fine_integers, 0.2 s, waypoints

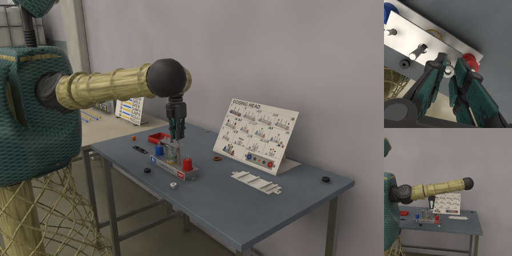R 503 -360 181, -1 0 -100, 20 -98 0, 16. Base. Camera -377 -1515 668, 61 73 -30, 76 -65 -4
50260,-36019,18136,31227,3081,-153,1555,0,0,0

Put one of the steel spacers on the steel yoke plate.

50290,-35989,17397,31231,3086,-152,1288,1,-3,-4
